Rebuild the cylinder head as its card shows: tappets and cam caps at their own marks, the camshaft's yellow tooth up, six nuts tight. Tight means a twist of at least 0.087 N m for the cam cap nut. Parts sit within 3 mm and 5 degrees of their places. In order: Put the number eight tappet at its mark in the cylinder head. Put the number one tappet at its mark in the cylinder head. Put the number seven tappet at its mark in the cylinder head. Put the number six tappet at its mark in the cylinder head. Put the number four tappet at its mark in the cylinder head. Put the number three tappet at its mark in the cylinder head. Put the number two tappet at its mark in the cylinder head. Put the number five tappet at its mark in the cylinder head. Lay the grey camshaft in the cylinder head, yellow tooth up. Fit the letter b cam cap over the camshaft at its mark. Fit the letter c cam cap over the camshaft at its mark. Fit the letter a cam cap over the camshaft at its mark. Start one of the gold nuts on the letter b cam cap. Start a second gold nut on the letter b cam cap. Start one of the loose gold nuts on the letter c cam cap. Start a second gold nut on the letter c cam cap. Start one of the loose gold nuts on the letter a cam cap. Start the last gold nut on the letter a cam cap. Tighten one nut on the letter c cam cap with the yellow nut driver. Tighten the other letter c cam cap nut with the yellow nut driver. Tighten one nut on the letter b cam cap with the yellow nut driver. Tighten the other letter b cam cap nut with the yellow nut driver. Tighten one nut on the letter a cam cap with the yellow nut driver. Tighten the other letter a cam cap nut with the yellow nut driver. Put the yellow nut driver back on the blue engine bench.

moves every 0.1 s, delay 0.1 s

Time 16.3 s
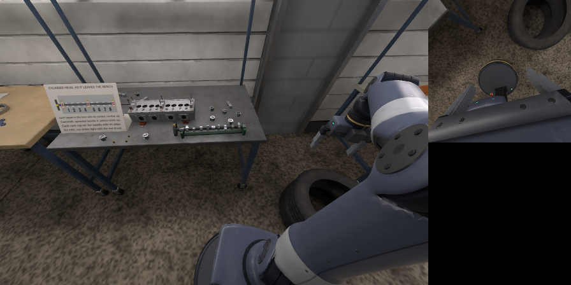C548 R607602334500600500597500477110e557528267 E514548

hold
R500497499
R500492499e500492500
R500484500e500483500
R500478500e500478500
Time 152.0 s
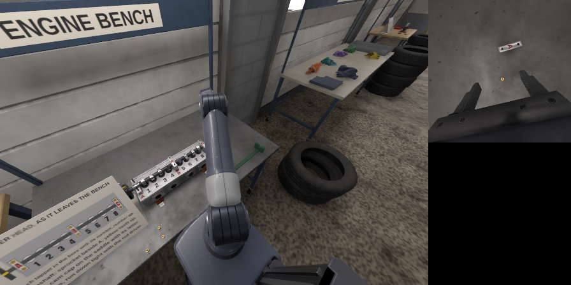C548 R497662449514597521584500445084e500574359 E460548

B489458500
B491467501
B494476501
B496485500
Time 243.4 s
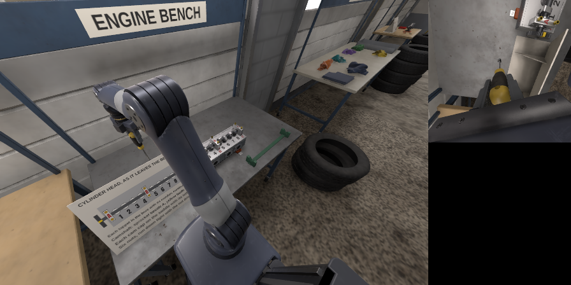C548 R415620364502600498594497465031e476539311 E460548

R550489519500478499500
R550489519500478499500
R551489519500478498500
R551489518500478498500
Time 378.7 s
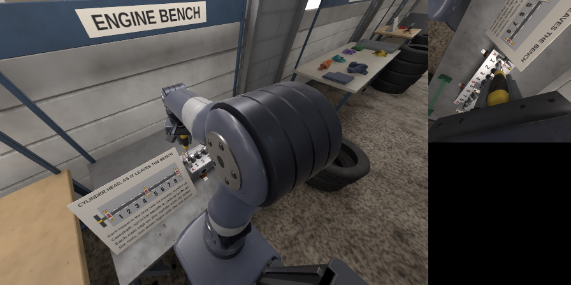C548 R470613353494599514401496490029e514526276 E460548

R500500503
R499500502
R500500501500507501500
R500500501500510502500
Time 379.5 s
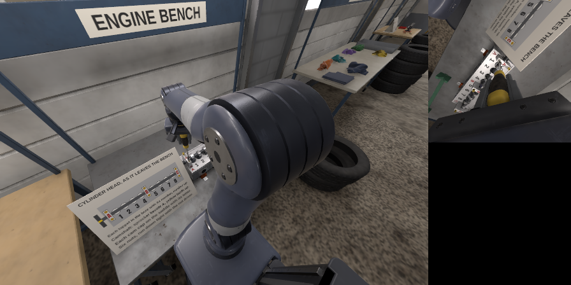C548 R470613354495599514402497482029e513526277 E460548

R501500500500522504500
hold
R500499501
R500499501500500500500
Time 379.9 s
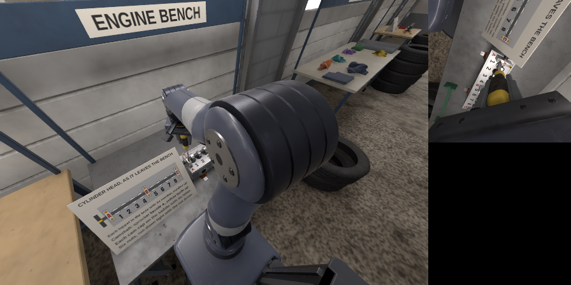C548 R470613353494599515400493506029e513526277 E460548

hold
hold
R499499504497523502500
R498499507494546504500
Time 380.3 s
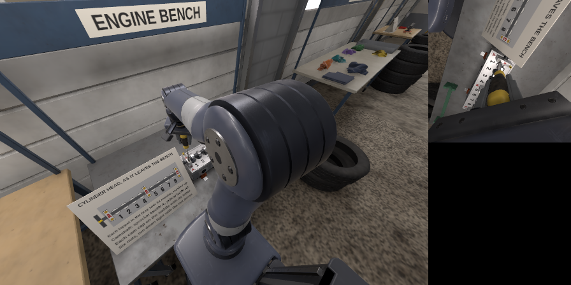C548 R470613354495599514401493509029e513526278 E460548

R498500510492556504500
R498502510492556502500
R497503509493556501500
R498502508494556500500
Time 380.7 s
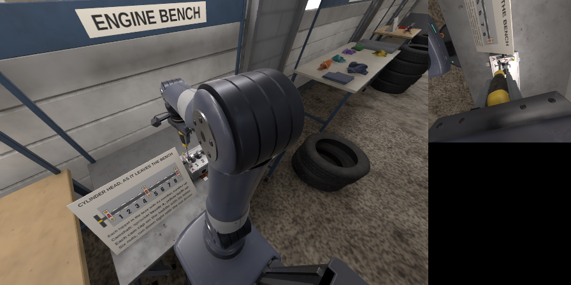C548 R469614357498600505432494573029e509526285 E460548

R499502505497556500500
R500503501499555500500
R500502500501556500500
R500500500501557500500
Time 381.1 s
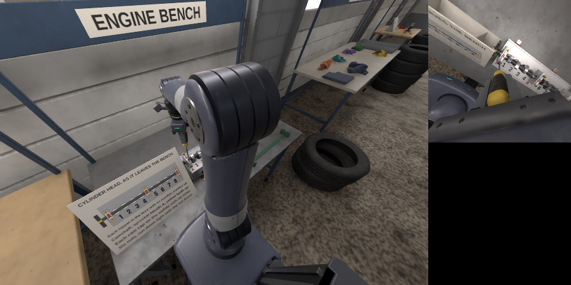C548 R468615359500600500520500598029e506527289 E460548

R500500500500555500500
R501500500500555500500
R501500500500557500500
R500500500500557500500
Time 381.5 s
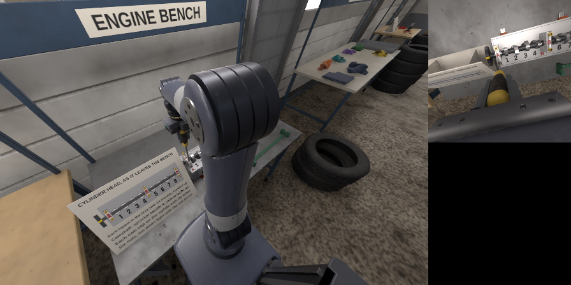C548 R468615359500600500586500552029e506527290 E460548

R500500500500556500500
R500500500500556500500
R501500500501557500500
R500500500501556500500
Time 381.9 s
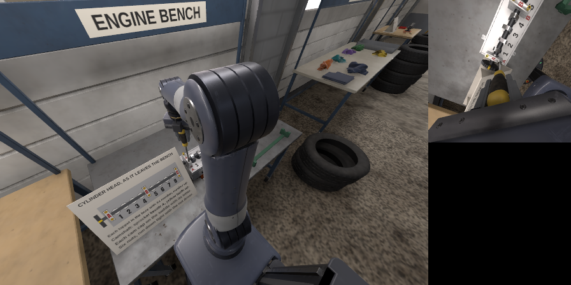C548 R468615359500600500596500471029e506527290 E460548

R500500500500557500500
R501500501500556501500
R501500501500557501500
R500499500500556500500
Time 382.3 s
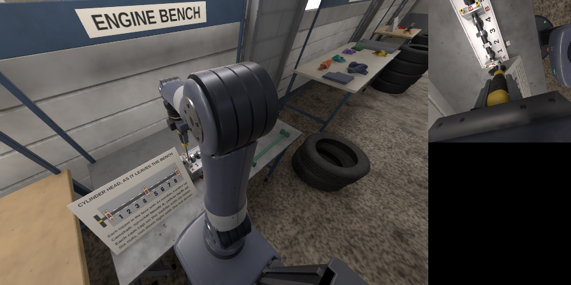C548 R468615359500600500542500409029e506527290 E460548

R500499500500556500500
R501499500501556500500
R501499500500556500500
R501499501500553500500
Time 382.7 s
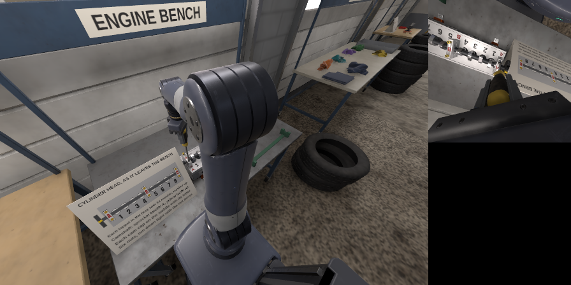C548 R468615359500600500460500408029e506527290 E460548

R500500500500533500500
hold
hold
R501499500
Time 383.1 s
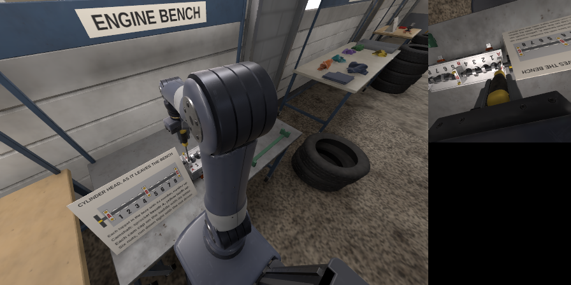C548 R468615359500600500428500431029e506527290 E460548

R501499500500501500516
hold
R500500500500500500500
hold
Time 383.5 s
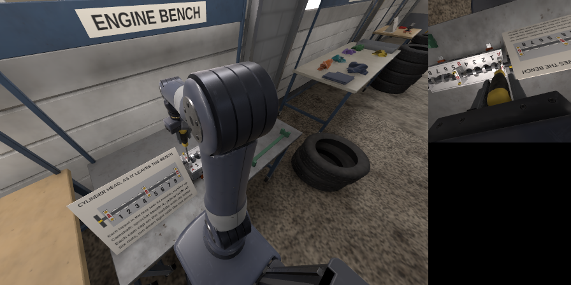C548 R468615359500600500427500431042e506527290 E460548

R501500500500496500500
R501500500500475500500
R501501500500453500500
R500501500500443500500
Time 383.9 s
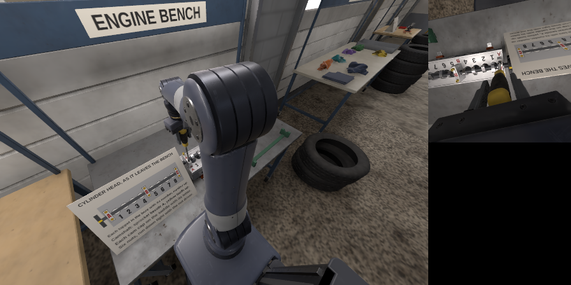C548 R468615359500600500447500415045e506527290 E460548

R500501499500440501500
R501501499500441501500
R501501500500441500500
R501500500500440500500
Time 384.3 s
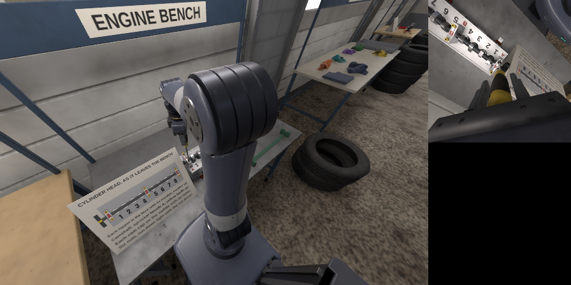C548 R468616359500600500532500405045e506527290 E460548

R501500500500440500500
R501500499500441500500
R500500500500440500500
R500499500500441500500
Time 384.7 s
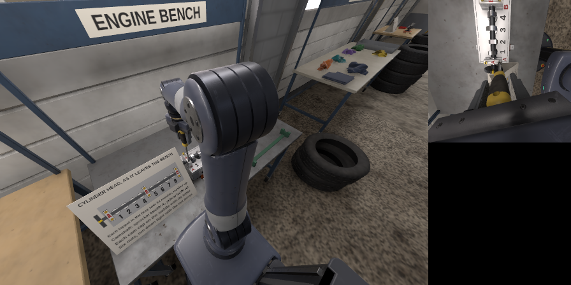C548 R468616359500600500594500466045e506527290 E460548

R501499500500441500500
R501500500500441500500
R500500500500440500500
R500500500500440500500
